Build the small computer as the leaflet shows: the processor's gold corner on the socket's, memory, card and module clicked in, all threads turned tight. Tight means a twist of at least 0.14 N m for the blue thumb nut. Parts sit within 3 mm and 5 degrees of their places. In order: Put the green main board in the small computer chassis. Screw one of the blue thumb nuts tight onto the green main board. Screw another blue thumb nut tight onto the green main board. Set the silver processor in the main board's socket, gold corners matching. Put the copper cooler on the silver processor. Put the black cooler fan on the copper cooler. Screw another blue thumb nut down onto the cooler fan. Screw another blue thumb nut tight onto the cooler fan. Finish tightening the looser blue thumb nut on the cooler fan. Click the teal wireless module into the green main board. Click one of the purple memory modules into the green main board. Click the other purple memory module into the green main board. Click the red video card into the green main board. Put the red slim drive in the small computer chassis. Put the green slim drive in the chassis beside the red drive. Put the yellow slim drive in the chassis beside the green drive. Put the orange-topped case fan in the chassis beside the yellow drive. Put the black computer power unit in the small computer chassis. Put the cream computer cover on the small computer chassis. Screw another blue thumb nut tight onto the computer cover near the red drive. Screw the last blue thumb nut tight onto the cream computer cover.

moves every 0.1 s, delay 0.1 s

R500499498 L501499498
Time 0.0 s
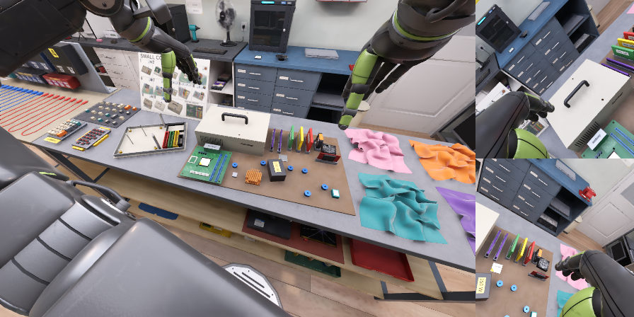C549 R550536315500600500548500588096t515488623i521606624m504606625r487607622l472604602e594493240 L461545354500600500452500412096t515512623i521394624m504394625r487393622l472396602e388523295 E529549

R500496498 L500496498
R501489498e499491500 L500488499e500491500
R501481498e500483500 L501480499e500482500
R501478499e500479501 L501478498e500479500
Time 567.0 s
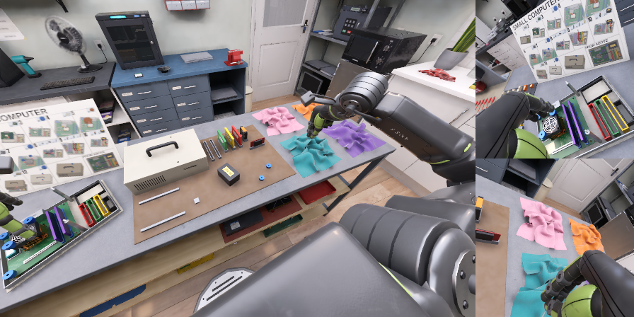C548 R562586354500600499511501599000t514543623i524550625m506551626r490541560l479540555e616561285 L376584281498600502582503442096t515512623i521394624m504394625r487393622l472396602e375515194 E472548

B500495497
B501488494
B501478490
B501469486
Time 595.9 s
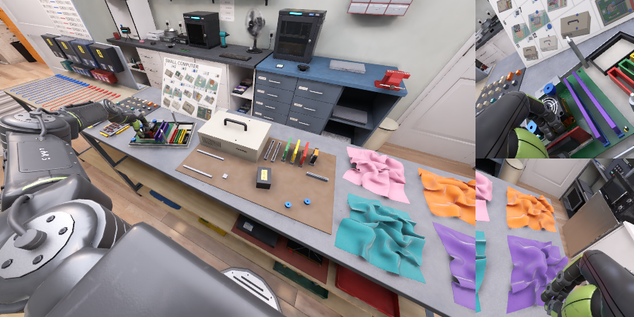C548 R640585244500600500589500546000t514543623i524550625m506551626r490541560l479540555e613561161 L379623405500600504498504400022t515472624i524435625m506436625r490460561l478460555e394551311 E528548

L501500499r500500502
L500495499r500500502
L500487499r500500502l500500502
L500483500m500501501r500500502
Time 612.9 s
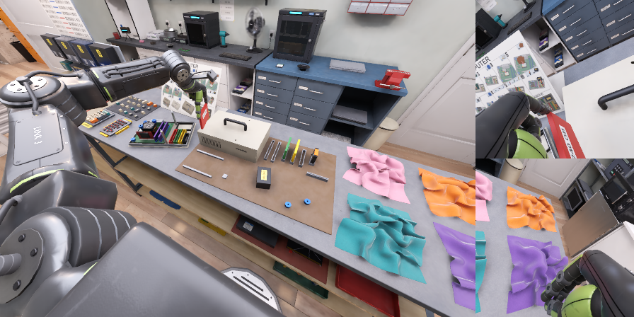C548 R640585244499600500589501546000t514543623i524550625m506551626r490541560l479540555e613561160 L454588401500600500488500401066t516506624i515395624m506455562r490457556l478458550e401539317 E528548

L452518510500496500500
L454518510501496501500
L453519510501497501500
L454519509500497500500
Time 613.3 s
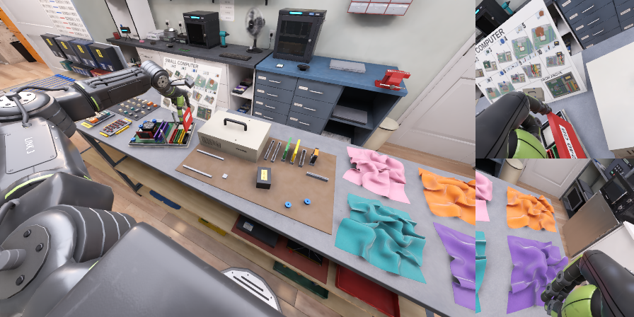C548 R640585244500600500589501546000t514543623i524550625m506551626r490541560l479540555e613561160 L433596405500600500493500400066t516506624i515395624m506455562r490457556l478458550e396544313 E528548

L455519509500496500500
L456520509501497500500e499504499
L466520507501498500500e501503502
L483520503e503503504
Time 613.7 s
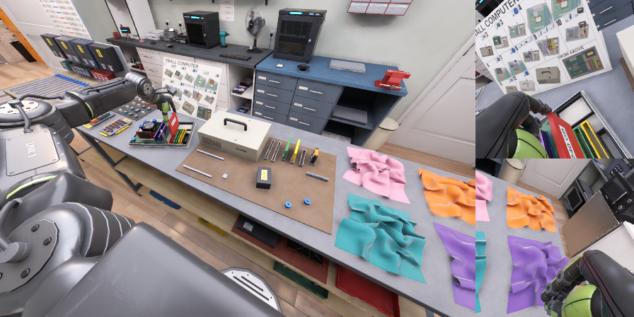C548 R640585244500600500589500546000t514543623i524550625m506551626r490541560l479540555e613561160 L413606410500600500497500400066t516506624i515395624m506455562r490457556l478458550e395546312 E528548

L497515500
L500506499
hold
hold
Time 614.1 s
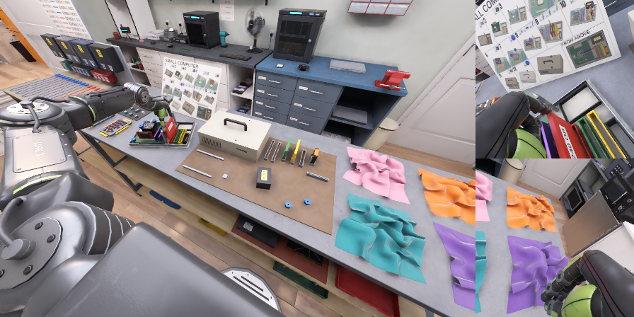C548 R640585244500600500589501546000t514543623i524550625m506551626r490541560l479540555e613561160 L411612410500600500498500400066t516506624i515395624m506455562r490457556l478458550e396547313 E528548

hold
hold
hold
L502498498
hold
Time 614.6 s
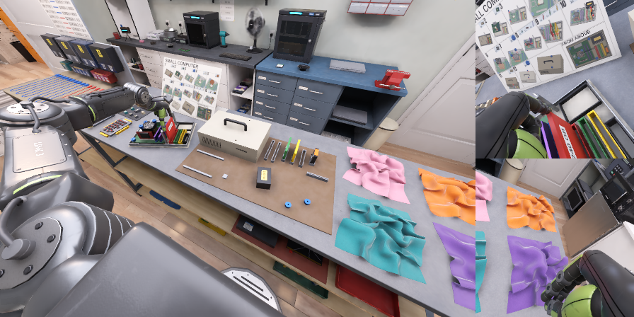C548 R640585244500600500589501546000t514543623i524550625m506551626r490541560l479540555e613561160 L411612410500600500498500400066t516506624i515395624m506455562r490457556l478458550e396547313 E528548

hold
hold
L501503498500500499500
L501507498
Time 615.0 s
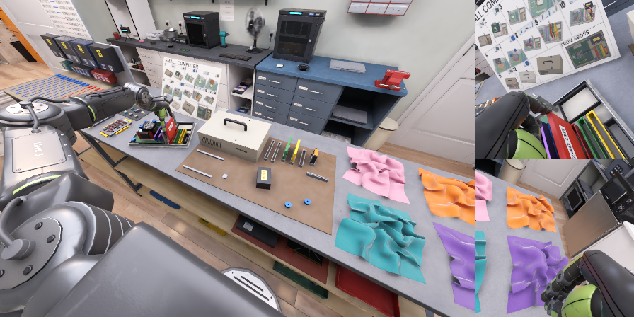C548 R640585244500600500589501546000t514543623i524550625m506551626r490541560l479540555e613561160 L412612410500600500498500400066t516506624i515395624m506455562r490457556l478458550e396547313 E528548

L500507498501500499500
L500504499
hold
hold
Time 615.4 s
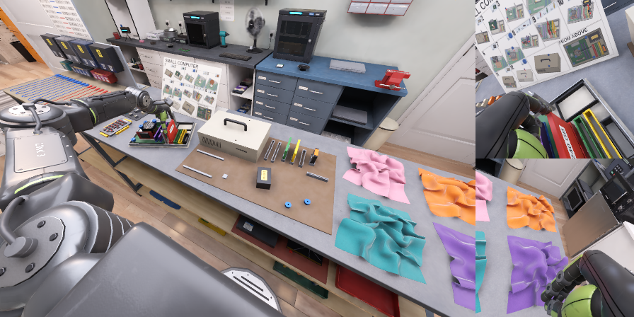C548 R640585244500600500589500546000t514543623i524550625m506551626r490541560l479540555e613561160 L412615410501600501498501400066t516506624i515395624m506455562r490457556l478458550e396548313 E528548

hold
L500505498
L500512498
L500511499
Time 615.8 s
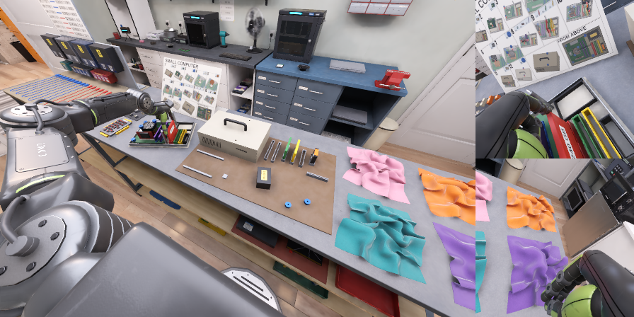C548 R640585244500600500589500546000t514543623i524550625m506551626r490541560l479540555e613561160 L412618410501600501498501400066t516506624i515395624m506455562r490457556l478458550e396549313 E528548

L500506499
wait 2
L500500499t501486502i500514503
Lt500495501i500505502
Lt500501500i500499500
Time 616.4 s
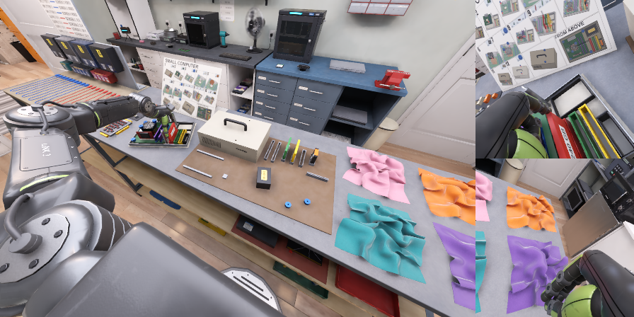C548 R640585244500600500589500546000t514543623i524550625m506551626r490541560l479540555e613561160 L412620410501600501498501400068t516507624i515394624m506455562r490457556l478458550e397549314 E528548

Lt500503500
Lt500503500
hold
hold
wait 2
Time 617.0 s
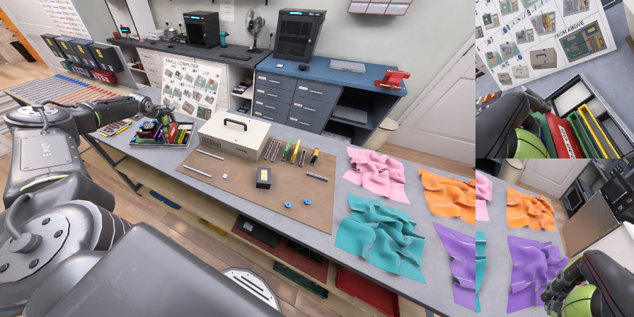C548 R640585244500600500589501546000t514543623i524550625m506551626r490541560l479540555e613561160 L412620410501600501498501400072t515511623i515393623m506455562r490457556l478458550e397549314 E528548

L500499500i500502501
L500496500
L503485499
L508474498
L524472495501502500500t500502499i500499500m500501502r500501502l500501501
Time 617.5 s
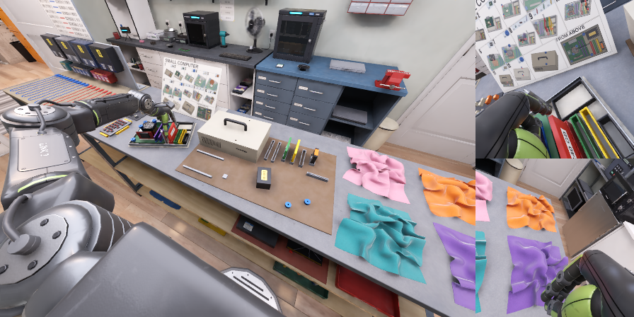C548 R640585244500600500589501546000t514543623i524550625m506551626r490541560l479540555e613561160 L413614410501600501498501400071t515511623i515396624m506455562r490457556l478458550e396548313 E528548

L535477492500503500500m500501506l500501503
L525487493r500502506l501502506
L509495497m500500506r500501504
Lm500500506l500500502
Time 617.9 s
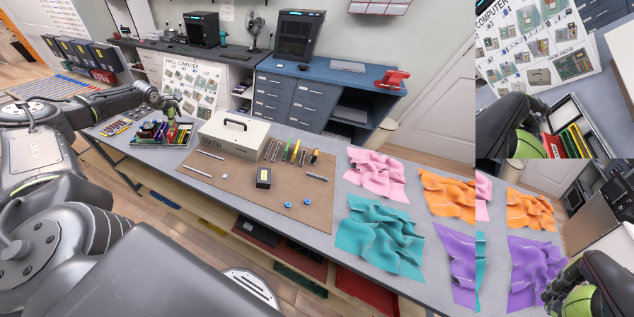C548 R640586244500600500589501546000t514543623i524550625m506551626r490541560l479540555e613561160 L423608408501600501495501400073t516513622i515395624m506456569r490459561l479461556e395547313 E528548

Lr500500502l500500502
Lt499499501m500500503
Lr500500502
Lm500500501r500500502l501500502
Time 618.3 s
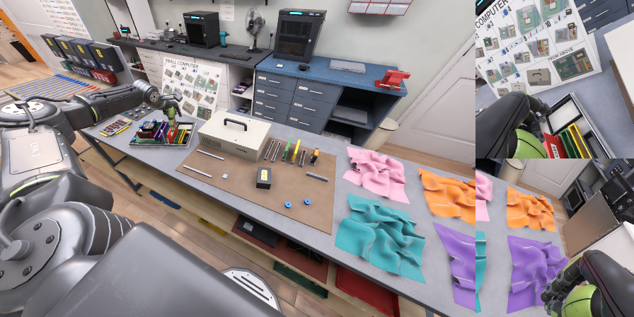C548 R640585244500600500589500546000t514543623i524550625m506551626r490541560l479540555e613561160 L423609408501600501495501400072t515513623i515395624m506456574r490459563l478461558e396547313 E528548

Lr500500502
L510496497501501500500r500500502
L525492494501502500500
L537487492500503500500e506493505
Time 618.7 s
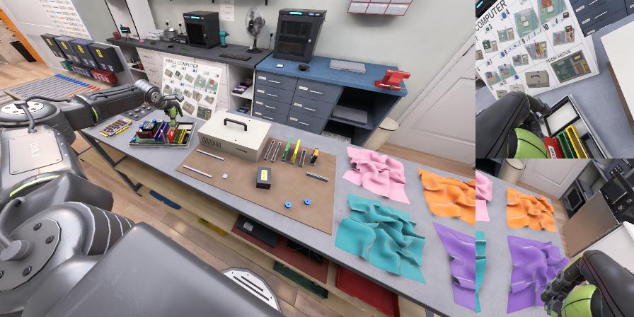C548 R640585244500600500589500546000t514543623i524550625m506551626r490541560l479540555e613561160 L429607407501600502494502400072t514512623i515395624m506456574r490459566l479461559e396546313 E528548

L546485490500504500500e509490508
L550485489500504500500
L549486489500504501500
L549488489500504500500
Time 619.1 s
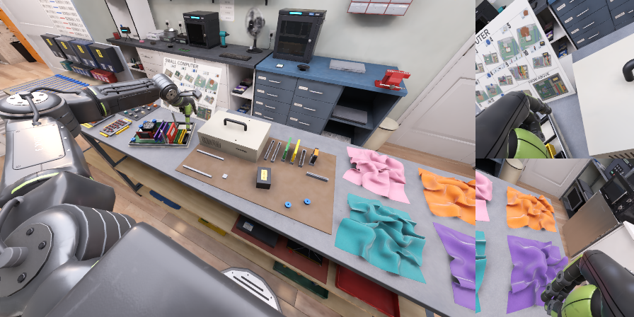C548 R640585244500600500589501546000t514543623i524550625m506551626r490541560l479540555e613561160 L450601403501600502488502401072t514512623i515395624m506456574r490459566l479461559e400542317 E528548

L550491489500504500500
L550494488500504500500
L551497488500504500500e525491516
L551498489500504500500
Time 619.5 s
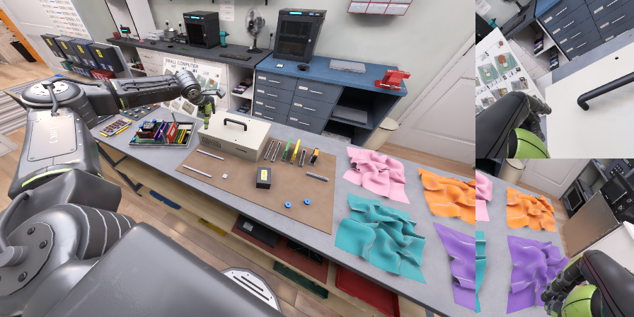C548 R640585244500600500589500546000t514543623i524550625m506551626r490541560l479540555e613561160 L472599398501600501482502402071t514512623i515395624m506456574r490459566l479461559e410540323 E528548

L551498489500505500500
L550499489500505500500
L550498489500504500500e534494514
L549499489500504500500e537493513
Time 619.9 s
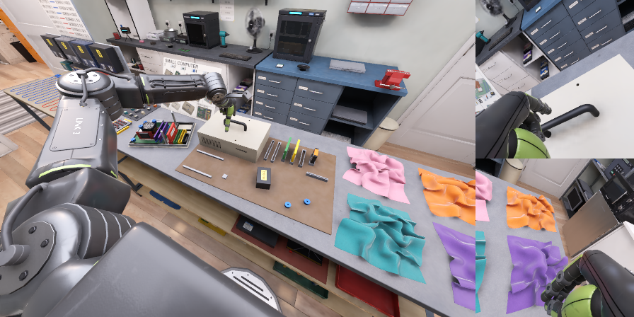C548 R640586244500600500589501546000t514543623i524550625m506551626r490541560l479540555e613561160 L495599394500600501475501403071t514512623i515395624m506456574r490459566l479461559e423537330 E528548

L550499489500504500500
L550500489500504500500
L550501489500504500500
L548504489500504500500
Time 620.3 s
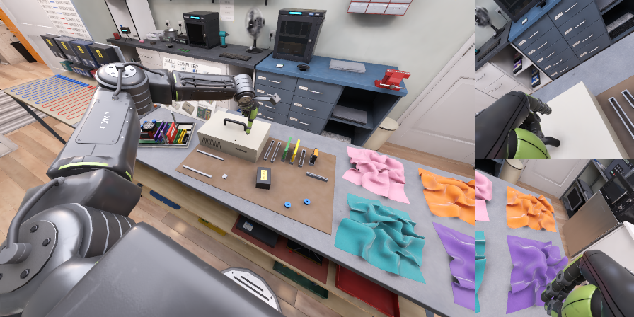C548 R640586244500600500589501546000t514543623i524550625m506551626r490541560l479540555e613561160 L518599389500600501469501405071t514512623i515395624m506456574r490459566l479461559e441537335 E528548

L548506489500504500500e543501503
L548508489501504500500
L549509489501504499500
L548512490500504499500
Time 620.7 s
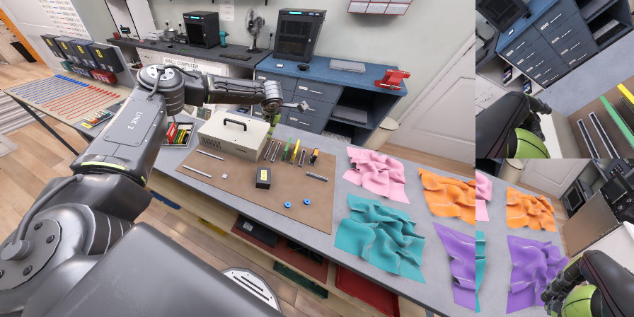C548 R640586244499600500589501546000t514543623i524550625m506551626r490541560l479540555e612561160 L540603385500600501463501407071t514512623i515395624m506456574r490459566l479461559e460539335 E528548

L546513491500504500500
L534515492501503500500e537512493
L516519495e519510495
L502515499
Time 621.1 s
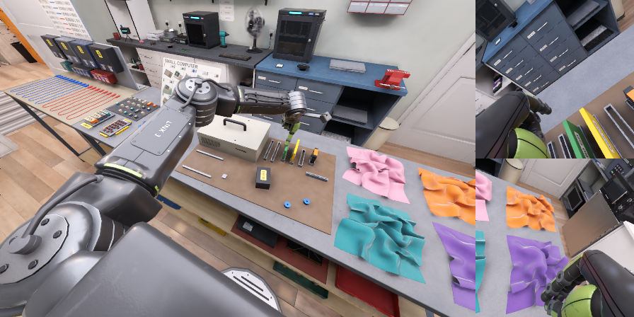C548 R640586244499600500589501546000t514543623i524550625m506551626r490541560l479540555e612561160 L555611382499600501459501409071t515512623i515395624m506456574r490459566l479461559e474545333 E528548

L497506500
hold
hold
hold
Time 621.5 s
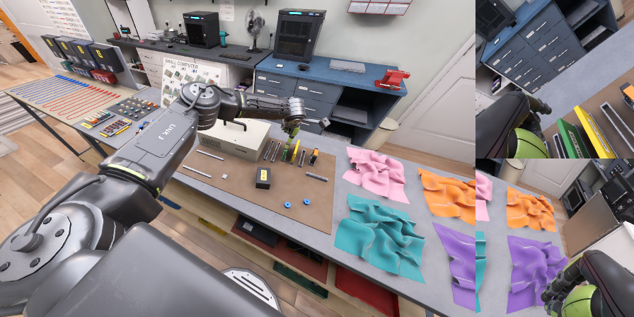C548 R640586244500600500589501546000t514543623i524550625m506551626r490541560l479540555e612561160 L555613382500600501459501409071t514512623i515395624m506456574r490459566l479461559e475546333 E528548

hold
hold
L498499501
hold
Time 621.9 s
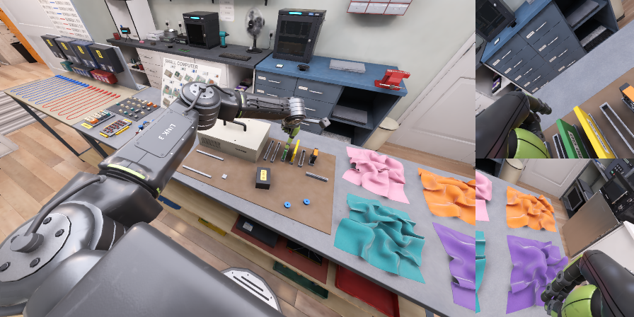C548 R640586244499600500589501546000t514543623i524550625m506551626r490541560l479540555e612561160 L555613382500600502459501409071t514512623i515395624m506456574r490459566l479461559e474546333 E528548

L498499499
hold
hold
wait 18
L499509500
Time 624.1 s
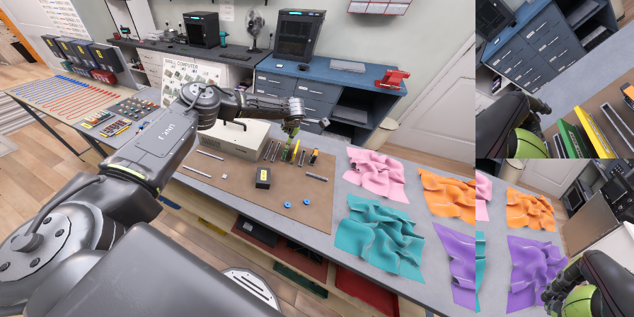C548 R640586244499600500589501546000t514543623i524550625m506551626r490541560l479540555e612561160 L555613382500600501459501409071t514512623i515395624m506456574r490459566l479461559e474546333 E528548

L499518500499500500500
L498519500
L498512501
L498505500
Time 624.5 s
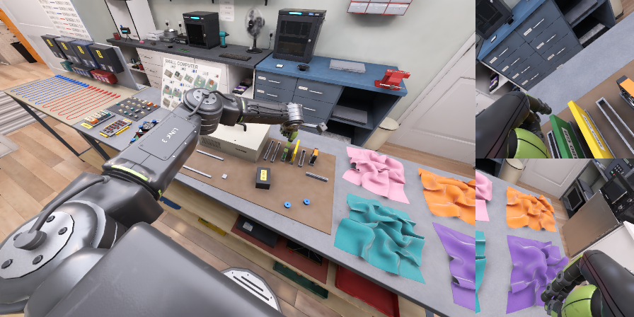C548 R640586244499600500589501546000t514543623i524550625m506551626r490541560l479540555e612561160 L555620382499600500459500409071t514512623i515395624m506456574r490459566l479461559e476551333 E528548

L498501499
Lt501500500
hold
hold
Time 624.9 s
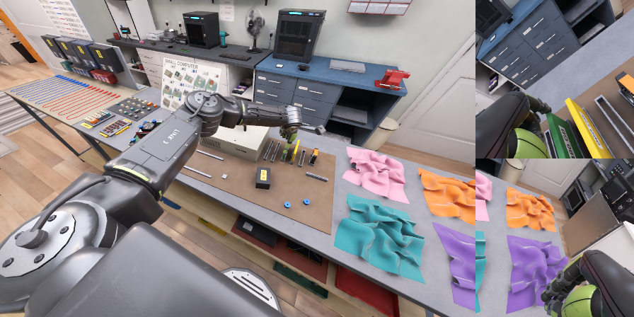C548 R640586244499600500589501546000t514543623i524550625m506551626r490541560l479540555e612561160 L555621382499600501459500409072t515513623i515394624m506456574r490459566l479461559e476551333 E528548

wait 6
Li501500500
hold
hold
hold
Lt499492502i499511502
hold
Lt500495502i500507502
Lt500487504i500511503m500500498r500500499l500500499
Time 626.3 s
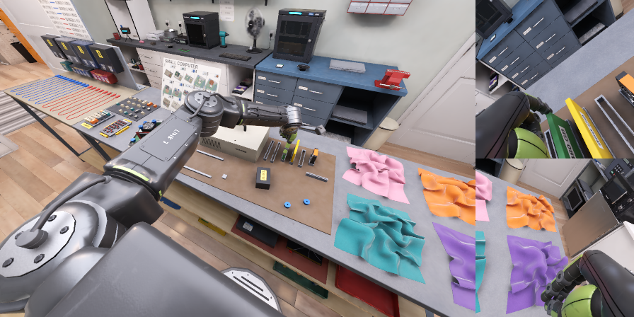C548 R640586244499600500589501546000t514543623i524550625m506551626r490541560l479540555e612561160 L555621382499600500459500409070t515512623i515398624m506456574r490459566l479461559e476551333 E528548

Lt501480505i501519504m500500497r500500497l500500497
Lt500479505i500522504m500500497
Lm500500497r500500497
Lm500500497r500500497l501499498
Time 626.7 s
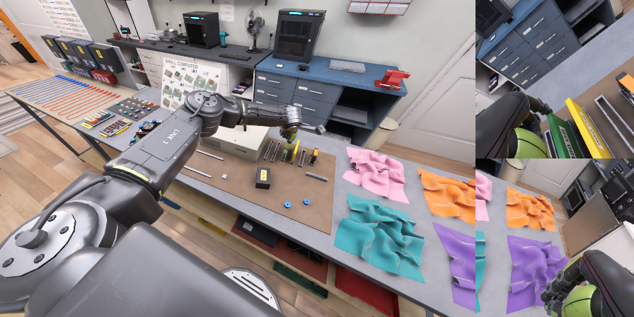C548 R640586244499600500589501546000t514543623i524550625m506551626r490541560l479540555e612561160 L555621382499600501459500409068t515510624i515398625m506456571r490459563l479461557e476551333 E528548

Lm500500497l501499498
Lm500500497r500500497l501499498
Lm500500497l500500498
L499498499m500500497r500499497l500500498
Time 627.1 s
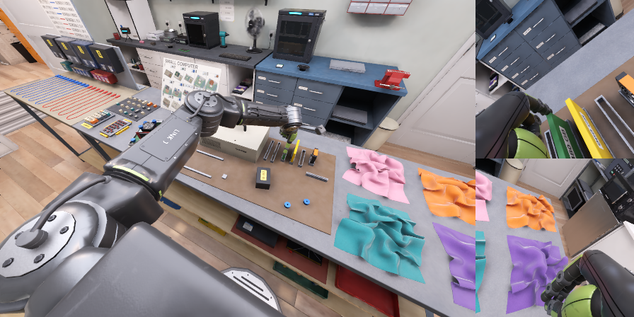C548 R640586244499600500589501546000t514543623i524550625m506551626r490541560l479540555e612561160 L555621382499600501459500409068t515510624i515398625m506456567r490459560l479460554e476551333 E528548

L499494500
L499489500m500500497r500499498l500499498
L498483500
L493478500
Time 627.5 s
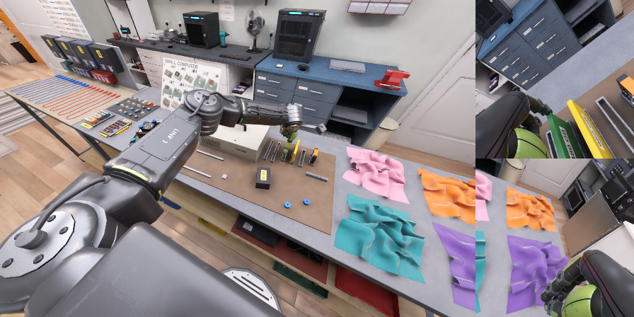C548 R640586244499600500589501546000t514543623i524550625m506551626r490541560l479540555e612561160 L555618382499600501459500409068t515510624i515398625m506456564r490458557l478459552e475549333 E528548

L482472502500499500500m500499499r499499499l500499499e484481504
L471468505500498500500e474477505
L463467507500497500500e468480505
L460466508500497499500e463480503
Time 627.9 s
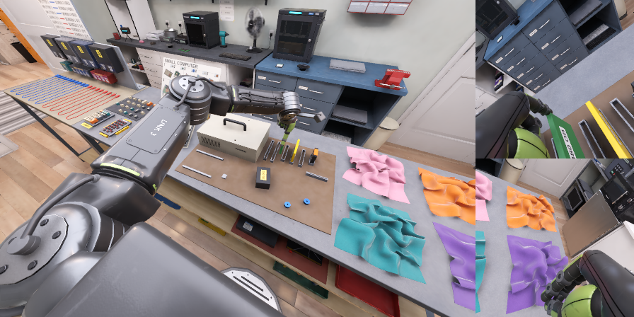C548 R640586244499600500589501546000t514543623i524550625m506551626r490541560l479540555e612561160 L546606384499600501461501408069t515510624i515398625m506455562r490458556l478458551e463540335 E528548

L459467508499497500500
L459468508499496500500
L458471508500496500500
L456475508500497500500
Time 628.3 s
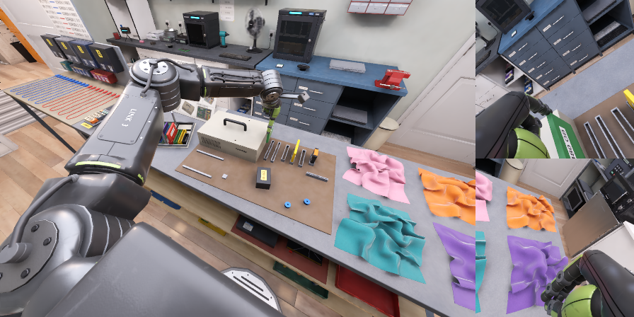C548 R640586244499600500589501546000t514543623i524550625m506551626r490541560l479540555e612561160 L529592388500600501467501406069t515510624i515398625m506455562r489458556l478458551e447533335 E528548

L453480509500497500500e464492494
L450487510500496500500e465495493
L450493509499496500500e465500492
L449497510499496501500e466503491
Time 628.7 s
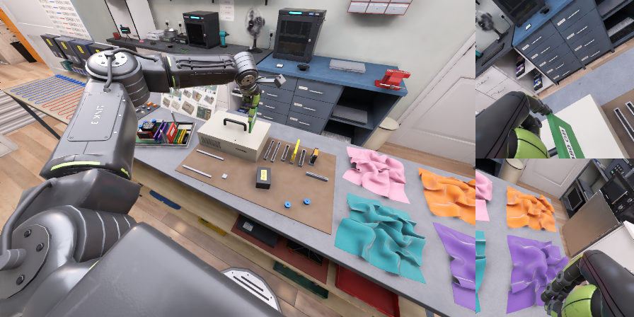C548 R640585244499600500589501546000t514543623i524550625m506551626r490541560l479540555e613561160 L508584392500600501472501404069t515510624i515398625m506455562r489458556l478458551e430531331 E528548

L449499510500496501500e468504490
L449499510500495500500
L450499509500496500500
L450498510500496500500
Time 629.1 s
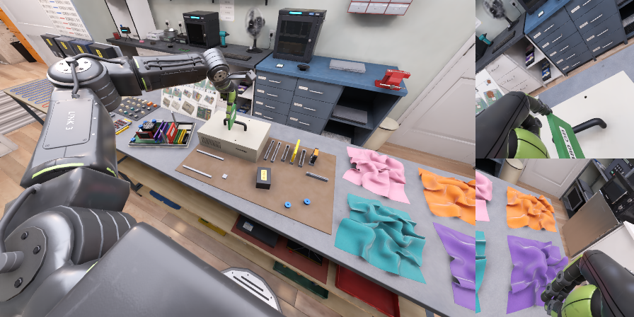C548 R640585244499600500589501546000t514543623i524550625m506551626r490541560l479540555e613561160 L486584396500600501478501402069t515510624i515398625m506455562r489458556l478458551e416534326 E528548

L450499510500495500500
L449500510500495500500e476506486
L449502510500496500500e479506487
L451505509500496500500e481506487
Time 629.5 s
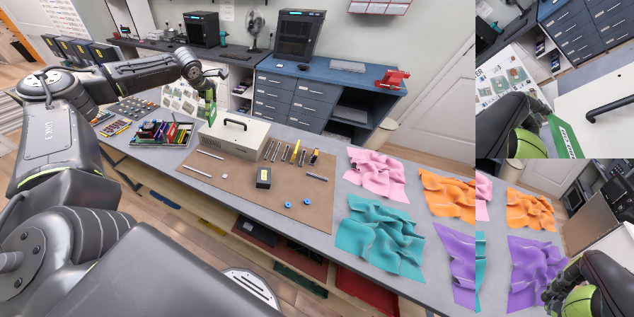C548 R640585244500600500589501546000t514543623i524550625m506551626r490541560l479540555e613561160 L464585401500600501485501401069t515510624i515398625m506455562r489458556l478458551e405537320 E528548

L452510509500496500500
L453515509500496501500
L455521508500496501500
L456524508500496500500
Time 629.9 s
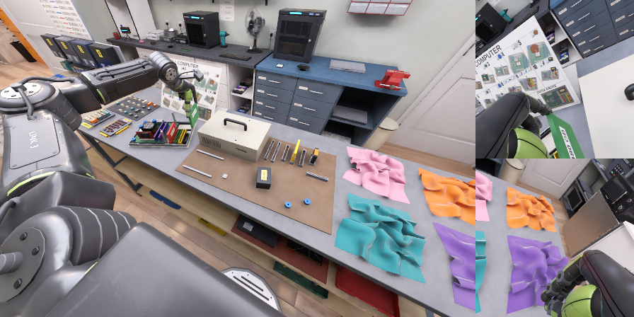C548 R640585244500600500589501546000t514543623i524550625m506551626r490541560l479540555e613561160 L442591405499600500491500400069t515510624i515398625m506455562r489458556l478458551e399541315 E528548

L457524508501497500500
L459524507501497500500t499480504i502521503r500499500
L460526507500496500500
L469525506
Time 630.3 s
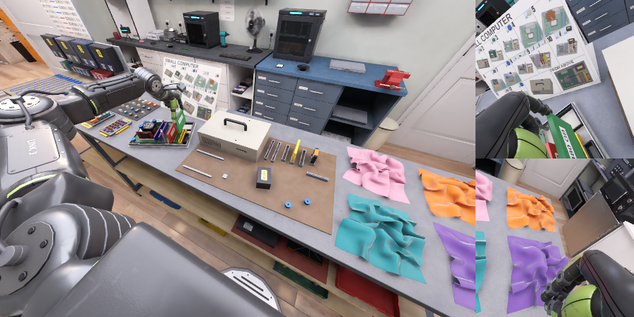C548 R640585244500600500589501546000t514543623i524550625m506551626r490541560l479540555e613561160 L424602409500600500496500400069t514511623i516399625m506455562r490457556l478458551e396546313 E528548

L485522502501499500500
L496516500
Lt502478505i499519503
L501500498
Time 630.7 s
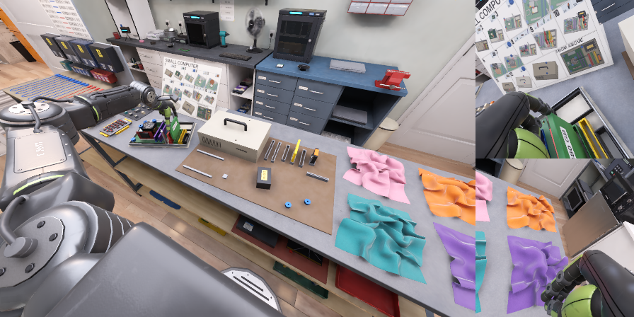C548 R640585244500600500589501546000t514543623i524550625m506551626r490541560l479540555e613561160 L417611410500600501498501400069t513511623i517399625m506455562r490457556l478458551e397548314 E528548

L500498498
hold
L500499499500499500500e502497501
L501502499500498501500e503496503
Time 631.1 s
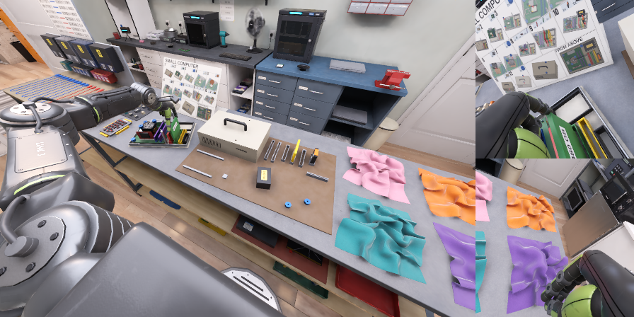C548 R640585244500600500589501546000t514543623i524550625m506551626r490541560l479540555e613561160 L417612410500600501498501400068t515510624i515398625m506455562r490457556l478458551e397547314 E528548

L502502500500498501500
L501501499500498500500
hold
L499499499500500500500
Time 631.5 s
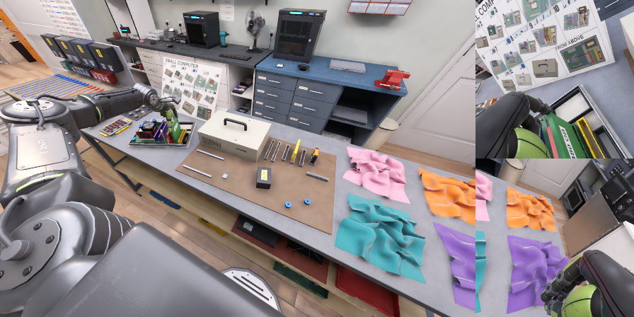C548 R640585244500600500589501546000t514543623i524550625m506551626r490541560l479540555e613561160 L418613410499600500501500400068t515510624i515398625m506455562r490457556l478458551e397546314 E528548

hold
L500498499
hold
hold
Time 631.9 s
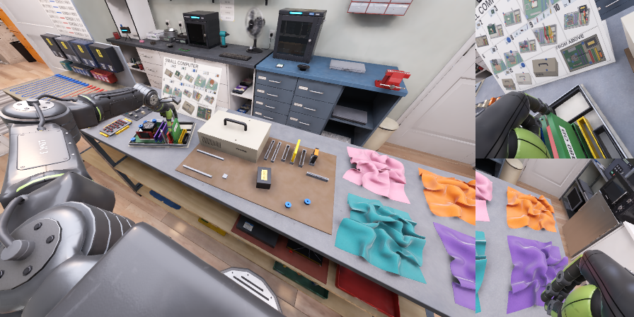C548 R640585244500600500589500546000t514543623i524550625m506551626r490541560l479540555e613561160 L417613410499600500501500400068t515510624i515398625m506455562r490457556l478458551e398547314 E528548

L501498498
hold
hold
hold
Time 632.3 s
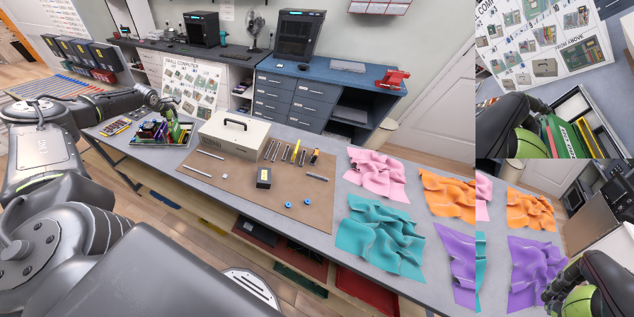C548 R640585244500600500589501546000t514543623i524550625m506551626r490541560l479540555e613561160 L418613410499600500501500400068t515510624i515398625m506455562r490457556l478458551e397546314 E528548

L499498499500501500500
L499498499499502500500
hold
hold
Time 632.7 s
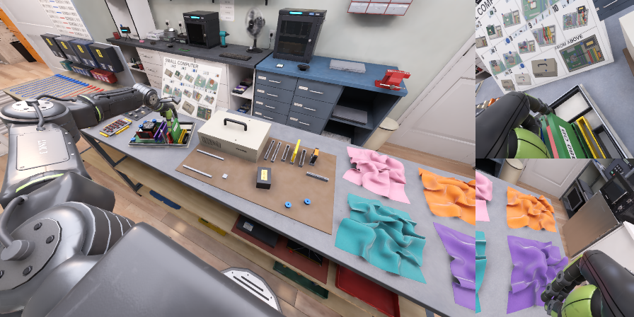C548 R640585244500600500589501546000t514543623i524550625m506551626r490541560l479540555e613561160 L417613410499600499499499400068t515510624i515398625m506455562r490457556l478458551e398547315 E528548

hold
L500501498501500499500
L500503498
L500503498500501499500
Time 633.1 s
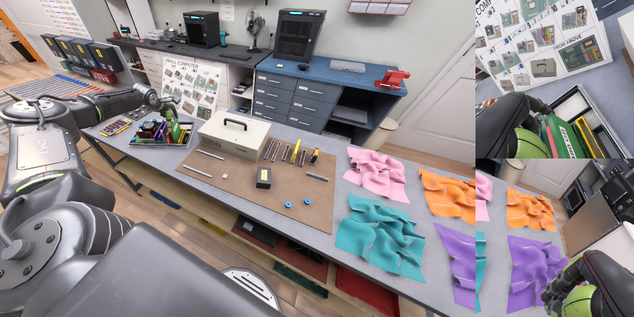C548 R640585244500600500589501546000t514543623i524550625m506551626r490541560l479540555e613561160 L418613410500600500499500400068t515510624i515398625m506455562r490457556l478458551e397547314 E528548

L500503499
hold
hold
hold
